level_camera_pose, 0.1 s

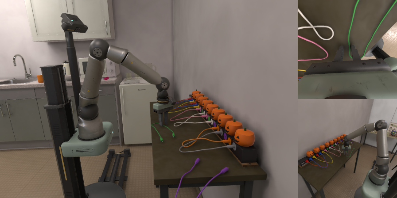R 65 402 955, 0 100 0, -80 0 -59, 25. Base. Camera 418, -1 26 97, 100 5 0
R516601489500600500420500441025 B500500500

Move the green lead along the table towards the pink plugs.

R516601489500600500420500440025
